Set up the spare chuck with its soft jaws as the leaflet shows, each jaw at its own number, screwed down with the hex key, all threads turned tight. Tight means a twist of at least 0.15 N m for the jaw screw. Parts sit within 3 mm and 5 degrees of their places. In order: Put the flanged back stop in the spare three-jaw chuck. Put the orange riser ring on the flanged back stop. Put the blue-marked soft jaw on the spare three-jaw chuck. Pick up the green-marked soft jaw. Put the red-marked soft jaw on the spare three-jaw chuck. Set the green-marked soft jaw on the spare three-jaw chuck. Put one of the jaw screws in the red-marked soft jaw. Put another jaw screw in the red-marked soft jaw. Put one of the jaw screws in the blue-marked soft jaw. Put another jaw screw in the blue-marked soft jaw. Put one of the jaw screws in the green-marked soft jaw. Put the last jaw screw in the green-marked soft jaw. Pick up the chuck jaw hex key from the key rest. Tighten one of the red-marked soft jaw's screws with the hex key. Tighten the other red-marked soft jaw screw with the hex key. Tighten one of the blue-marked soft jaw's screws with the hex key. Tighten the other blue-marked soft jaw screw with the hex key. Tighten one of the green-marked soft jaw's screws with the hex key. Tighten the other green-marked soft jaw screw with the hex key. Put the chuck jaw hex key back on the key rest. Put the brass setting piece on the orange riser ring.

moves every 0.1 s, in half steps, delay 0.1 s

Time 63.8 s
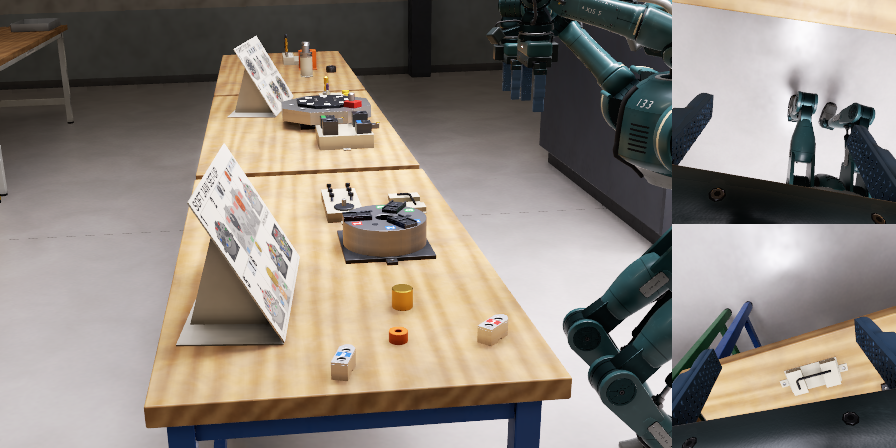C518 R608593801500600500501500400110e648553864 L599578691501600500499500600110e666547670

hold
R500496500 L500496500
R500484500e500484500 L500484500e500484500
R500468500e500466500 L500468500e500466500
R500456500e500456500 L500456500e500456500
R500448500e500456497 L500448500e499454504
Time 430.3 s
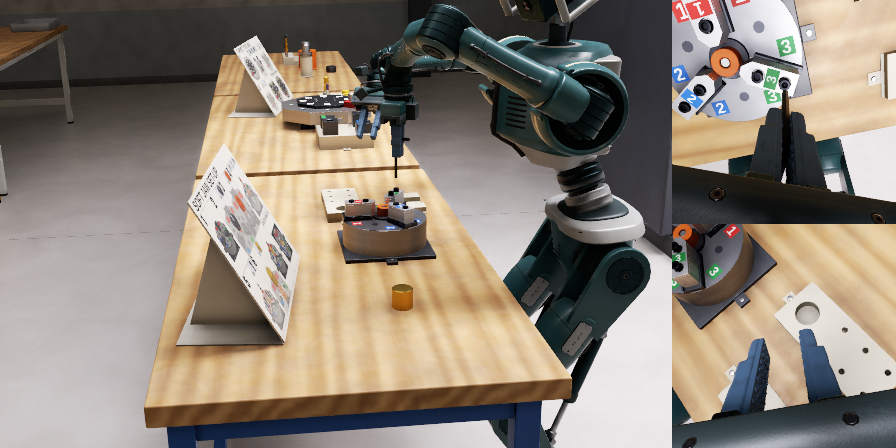C518 R516615789475577442409501541026e595577860 L533615738500600499514501599006e553536671

L499500504500384500500
L499500504500384500500e525466529
L497500503500382500500e521474525
L497500503500390500500e512486516
L497500503500432500500
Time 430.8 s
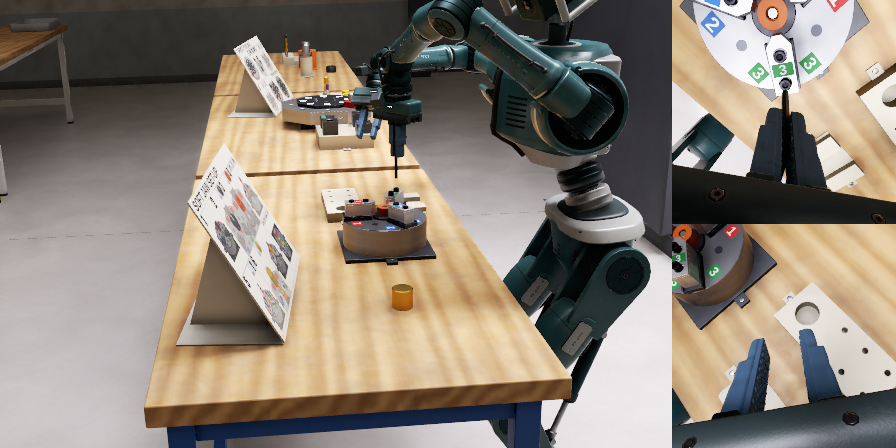C518 R516615789474577442409501541026e595577860 L533615739500600499413501549006e558529677

hold
hold
hold
L500520497
L501536499
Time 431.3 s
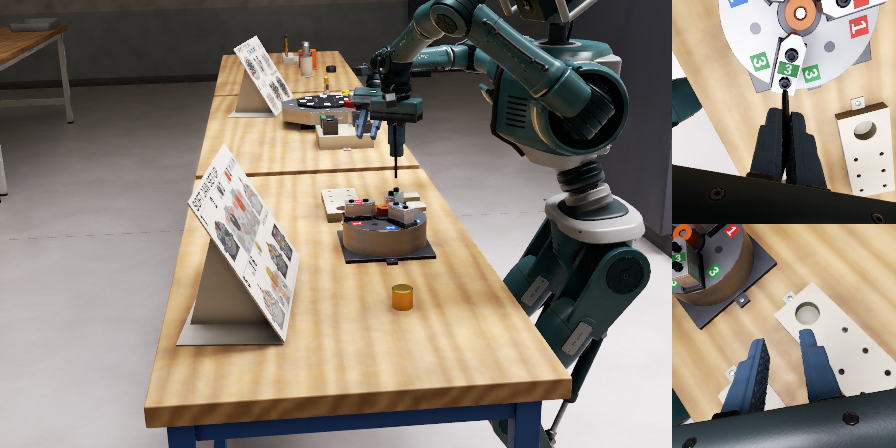C518 R516615789474577442409501541026e595577860 L532617739500600499408501540006e558529678

L500530500
L500514500
L500508500
L500508500
hold
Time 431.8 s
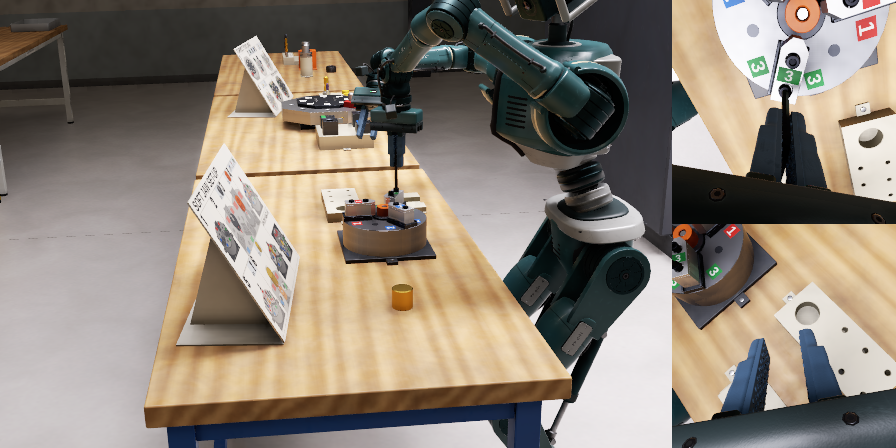C518 R516615789474577442409501541026e595577860 L532621739500600499408501540006e556531678

hold
hold
L501500499500548500500
L503500497500598500500e481524477
L504500496500614500500
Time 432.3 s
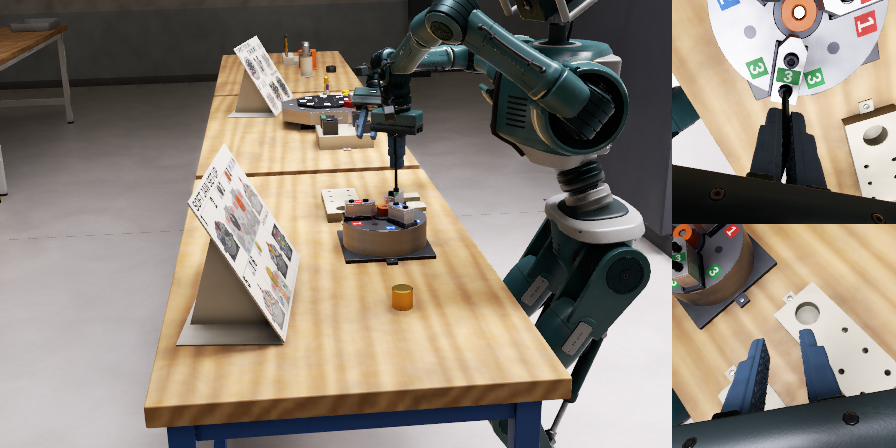C518 R516615789474577442409501541026e595577860 L533622739500600499429501570006e554534676

L503500497500614500500
L501500496500616500500e479532475
L500500494501618499500
L498500496501618499500e484532480
L498500496500616500500
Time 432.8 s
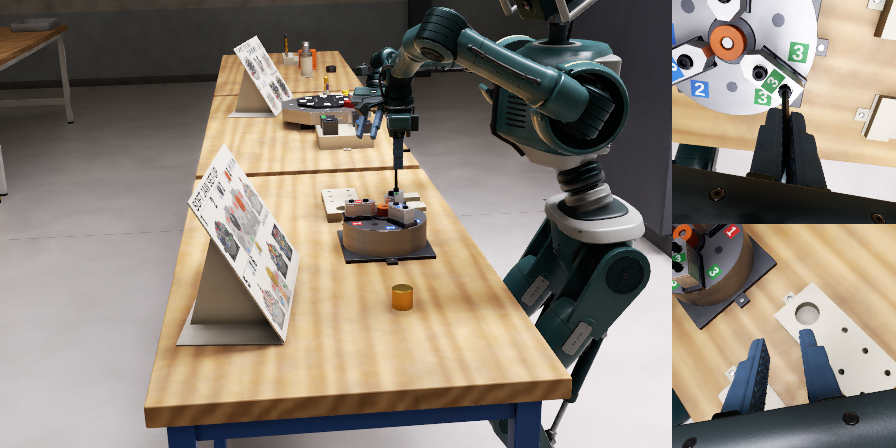C518 R516616789475577442409501541026e595577860 L533622738500600500530500595006e549543669

L497500497500616500500e488528486
L497498497500616500500
L496498499500616500500e490526491
L496500499500618500500
L496500502500618500500e491524492
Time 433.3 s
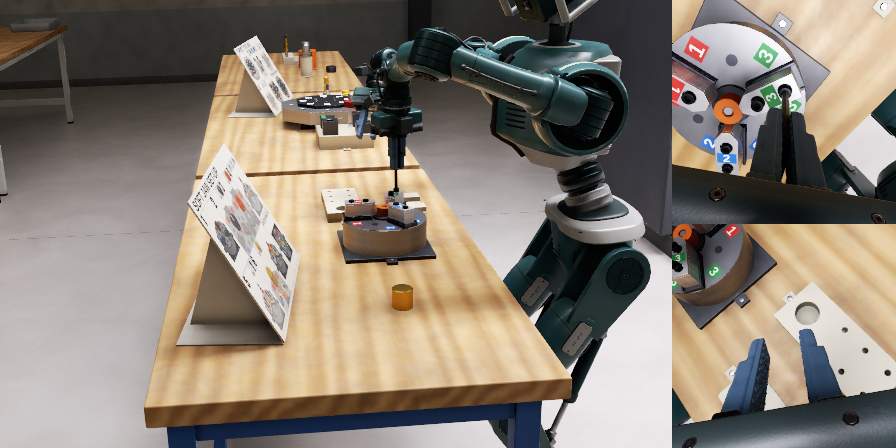C518 R516615789474577442409501541026e595577860 L532622737501600499599500516006e546551666

L496500502501616501500
L496500502501616501500e493522496
L497500503500618500500
L497500503500616500500e494520500
L499500504501616499500
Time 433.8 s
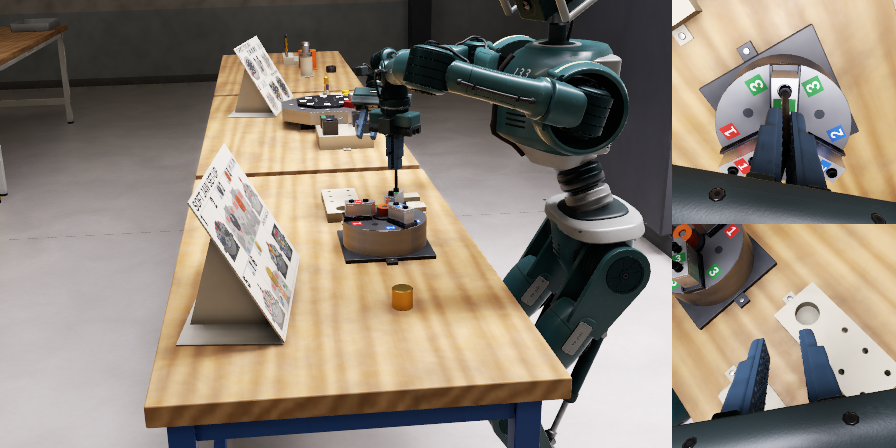C518 R516615789474577442409501541026e595577860 L531622737500600498567499426006e544557665

L499500504501618499500e496518499
L500500506501616501500
L500500506501616501500
L502500504500618500500e497514503
L502500504501618499500
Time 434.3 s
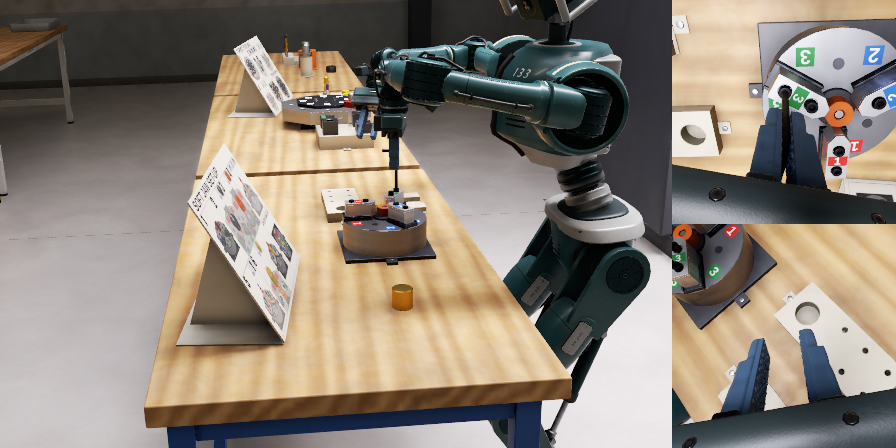C518 R516615789474577442409501541026e595577860 L531622738500600498464499407006e542562666

L502498504501608499500
L503492503501568501500
L501488501501524501500e501492499
L500490500e501490501
Le501494499
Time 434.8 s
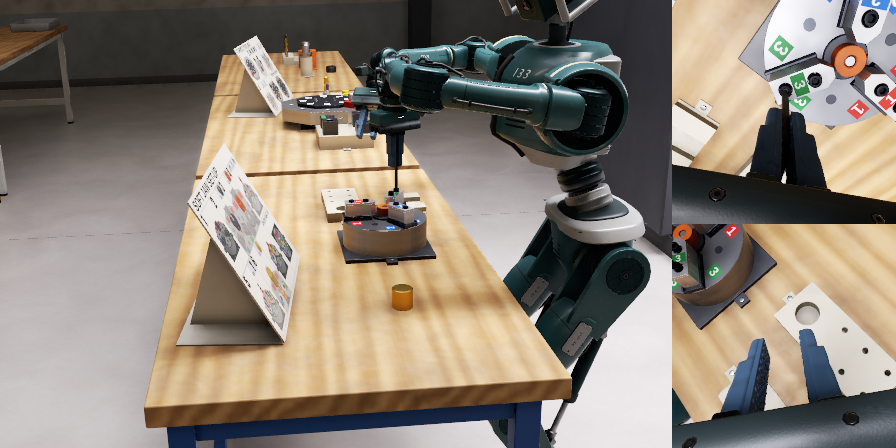C518 R516615789474577442409501541026e595577860 L531620739500600499416500446006e542563666

L500500500
hold
L500498500500492500500
L499494499500452500500
L497490497500408500500
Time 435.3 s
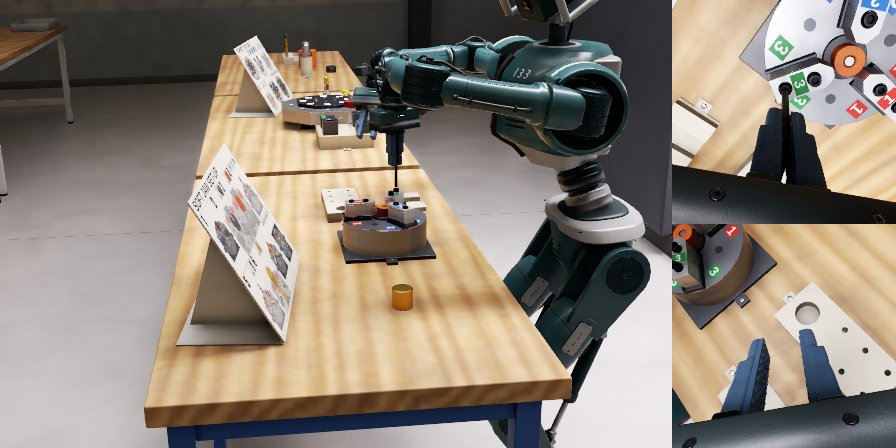C518 R516615789475577442409501541026e595577860 L531620739500600499425499434006e542562665

L497488497500386500500e504478501
L498488496499384499500e507470498
L500488494499384499500e507474498
L500488494500382500500e507476498
L501488496500382500500e507474498
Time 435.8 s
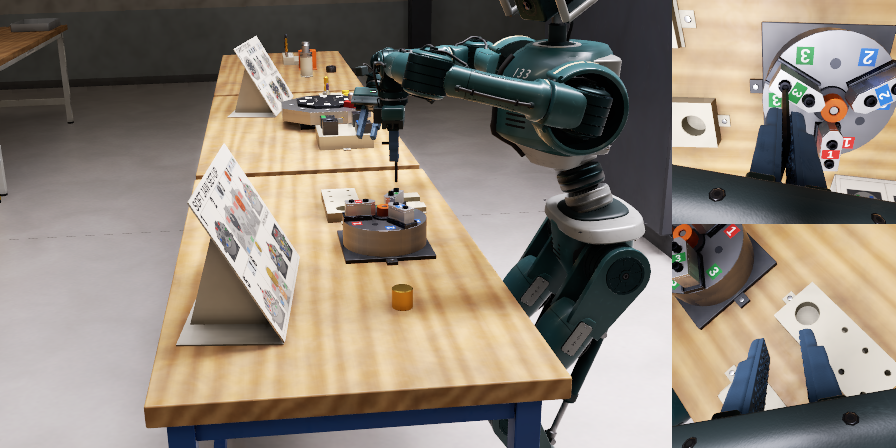C518 R516616789475577442409501541026e595577860 L531617738501600499513499401006e544555665

L501490496500384500500e508472500
L503494497500384500500e508474500
L504498496499384499500
L504498498500382500500e510474504
L504500498500382500500
